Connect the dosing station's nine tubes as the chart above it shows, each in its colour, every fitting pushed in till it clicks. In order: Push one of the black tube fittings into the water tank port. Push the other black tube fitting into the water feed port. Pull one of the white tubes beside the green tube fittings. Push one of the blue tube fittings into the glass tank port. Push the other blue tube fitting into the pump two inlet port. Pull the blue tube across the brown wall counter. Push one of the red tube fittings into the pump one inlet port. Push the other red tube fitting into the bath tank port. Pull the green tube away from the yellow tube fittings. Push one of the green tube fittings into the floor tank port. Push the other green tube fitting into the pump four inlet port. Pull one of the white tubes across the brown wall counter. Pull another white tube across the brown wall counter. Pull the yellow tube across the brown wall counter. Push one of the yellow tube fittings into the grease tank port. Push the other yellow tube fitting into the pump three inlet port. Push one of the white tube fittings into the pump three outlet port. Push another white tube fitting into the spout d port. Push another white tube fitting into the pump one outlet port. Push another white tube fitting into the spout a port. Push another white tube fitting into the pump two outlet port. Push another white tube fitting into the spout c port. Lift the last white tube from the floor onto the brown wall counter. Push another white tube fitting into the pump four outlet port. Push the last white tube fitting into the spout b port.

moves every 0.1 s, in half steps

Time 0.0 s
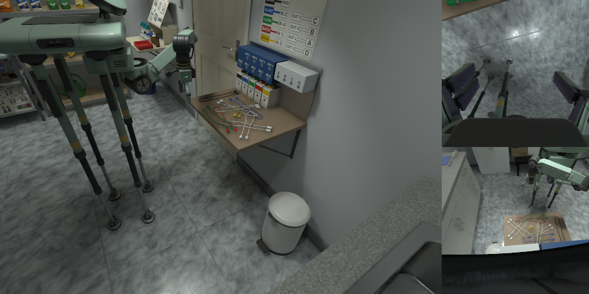C539 R460627498500600500530500405120e453582586

hold
R500494500
R500482500e500482500
R500470500e500468500
R500468500e500464500
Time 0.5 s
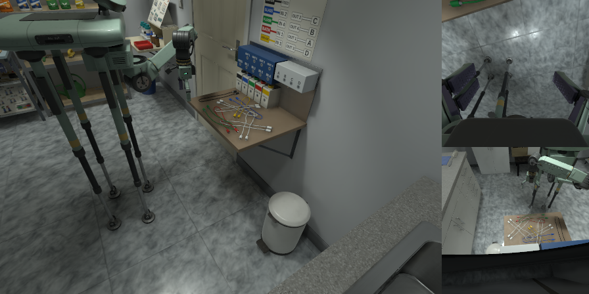C539 R460622498500600500530500405120e453578586

R500480500e500478500
hold
hold
hold
hold
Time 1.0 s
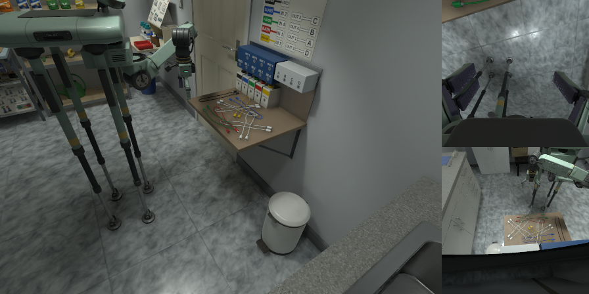C539 R460620498500600500530500405120e453576586

hold
B500497501
B501493503
B502487506
B504482508
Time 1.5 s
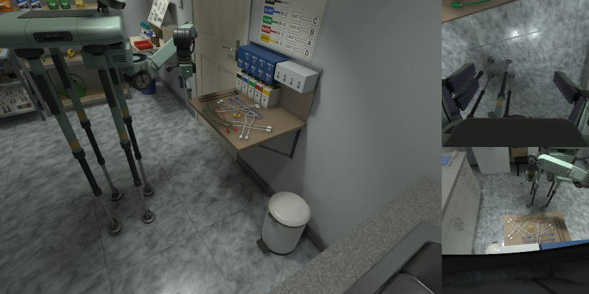C539 R462620496500600500531500405120e454576585

B504477511
B505472513
B506468514
B507464516
B507462517
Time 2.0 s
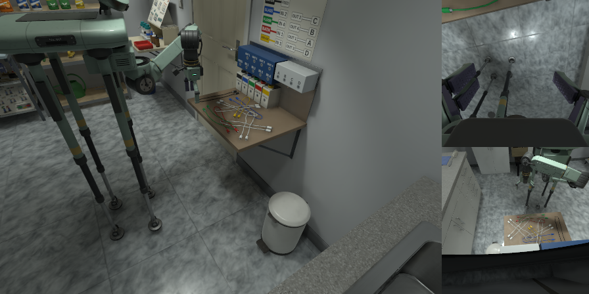C539 R471620488500600500536500407120e458576577

B507459519
B508457520
R500500500 B508456520
B508456520
B508456520
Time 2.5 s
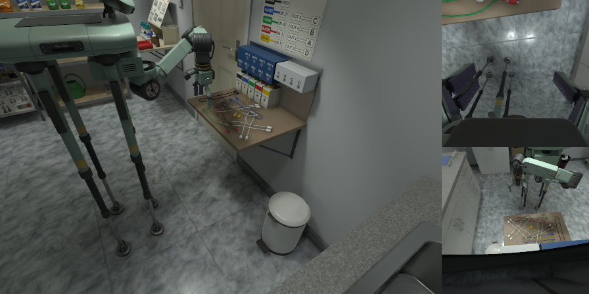C539 R484620477500600500543500410120e464576565

B508457520
B508458519
B507461518
B507463516
B506466515
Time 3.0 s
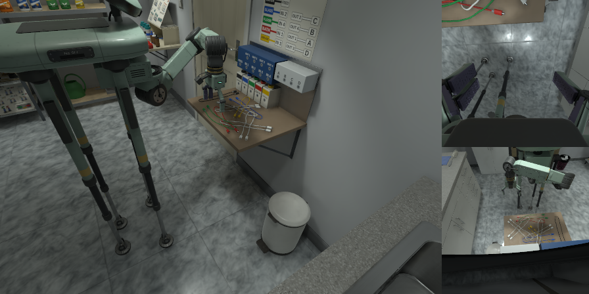C539 R496620469500600500548500412120e471576555

B505470513
B504476511
B504481509
B503486507
B502491504
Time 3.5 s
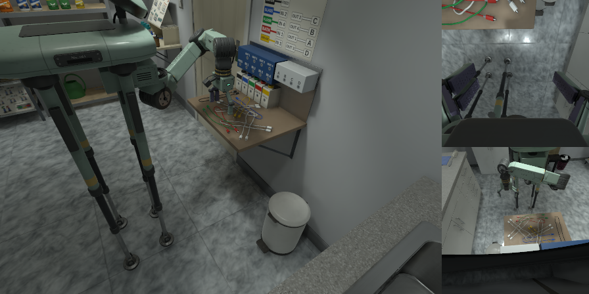C539 R503620464500600500551500414120e476576549

hold
hold
hold
R499500499
R496500493496498501500
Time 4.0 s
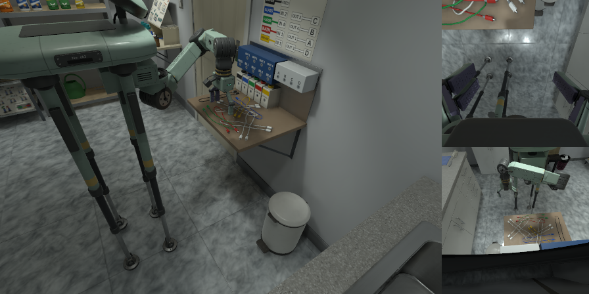C539 R503620464500600500551500414120e476576549

R492500483489492506500e496502504
R485500473481486510500e491502508
R479498459473480515500e487504513
R475492449466474519500e484508515
R472482437457466525500e480510520
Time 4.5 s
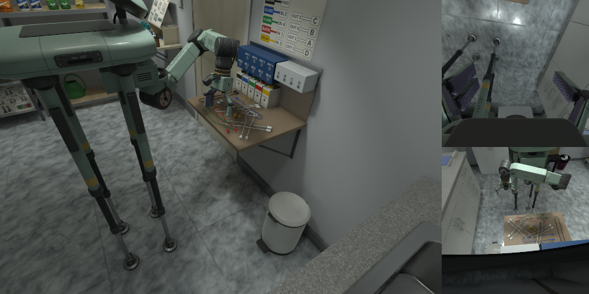C539 R498619454490597477566490426120e474576551

R471468428452458531500e477512522
R477452422447452538500e474514525
R487432421443444545500e471518528
R500412425439438552500e467520529
R516394434434434559500e463520531
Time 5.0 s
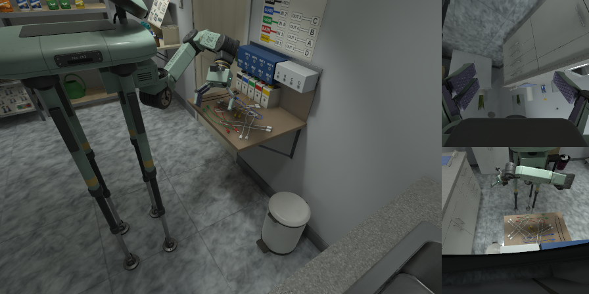C539 R494603434481568429596496471120e467579557

R537380447433432566500e461520529
R561372468433430571500e461522529
R582370493431430576500e459524529
R602372521430430577500e457524528
R613390549431434576500e459526526
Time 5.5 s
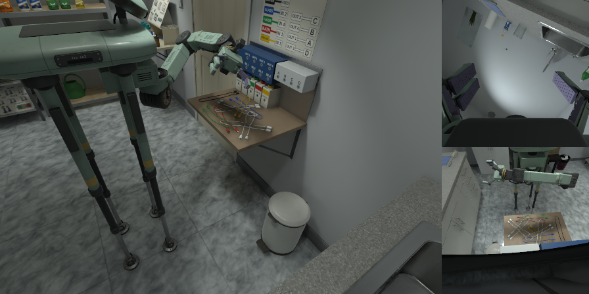C539 R514571431511511401581556516120e456582563

R622406574430434577500
R620428595431438576500
R617450612433442574500
R606474620437446567500
R592494623443450562500
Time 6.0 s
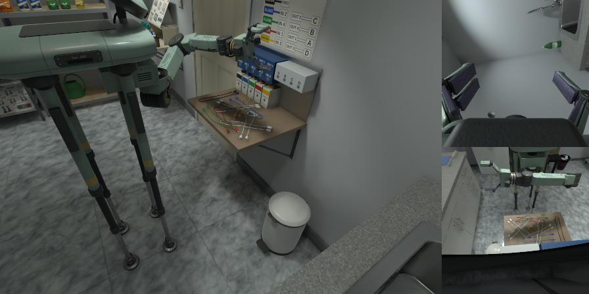C539 R543557457562483424522598497120e446586568

R576510618447454555500
R560520607453460546500e474518511
R546526592460466539500e480516508
R532526575469472531500e483510505
R522522557477478525500e487506504
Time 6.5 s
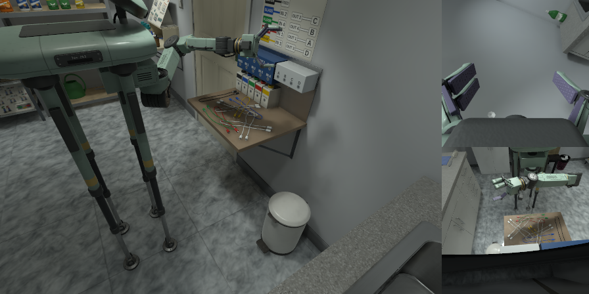C539 R556562481587488452492593464120e439589571

R512516538486486517500e490502501
R507508521493492507500e494500500
Re499498499
hold
hold
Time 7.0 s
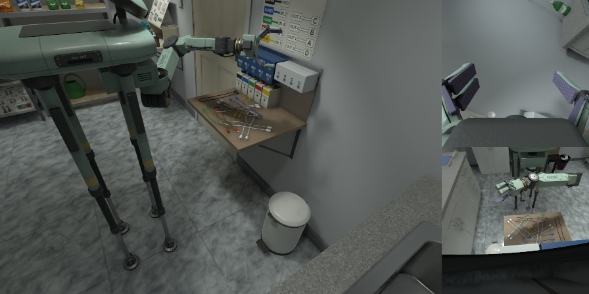C539 R557564485590491456489591459120e437590571

hold
R501500501499500501500
R504506513493496507500
R509520538484486515500
R513536565473476527500e483510505
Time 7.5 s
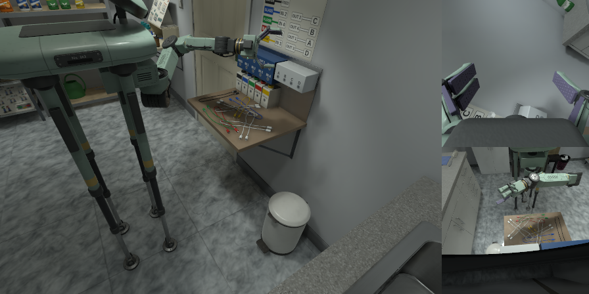C539 R559567490593495463485586451120e436590571

R513554591463468536500e477512505
R506574612454460545500e469512505
R491596626446450553500e463510505
R471620634440442561500e459510504
R445634627440438564500e458510502
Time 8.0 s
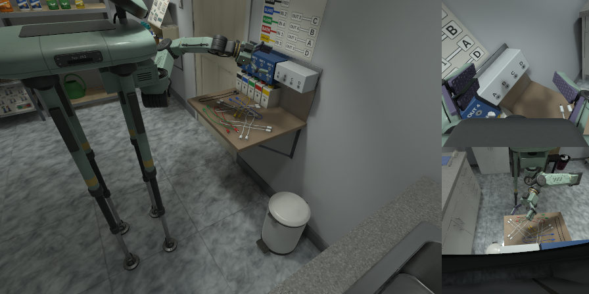C539 R556591521595530498484545412120e428594573

R418642614441436566500e455512502
R393642596444434566500e455510499
R373632579450436566500e458508497
R361616558455438566500e460506497
R362594536464446560500e468504495
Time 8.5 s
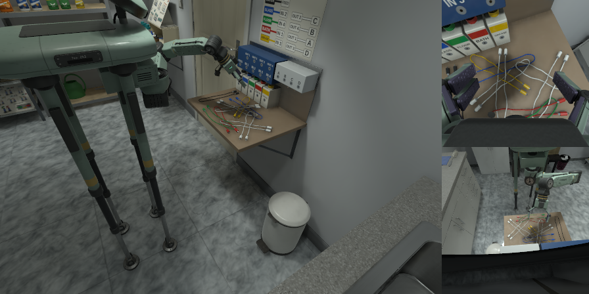C539 R530622541562577517522504403120e415599573

R371572520471454553500e473504495
R387552510478462546500e477502497
R412534505485472537500e486498497
R442520504490482527500e493498498
R473508501494492514500
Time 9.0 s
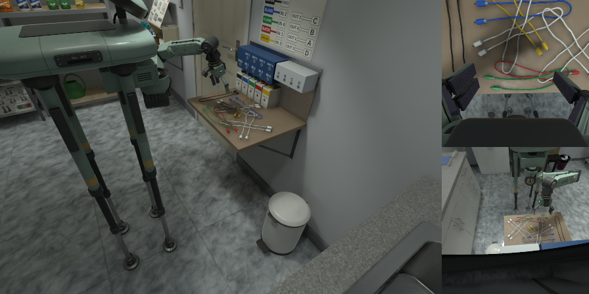C539 R503635544525596514551499414120e409601572

hold
hold
hold
R500500500
R500500503500500500460
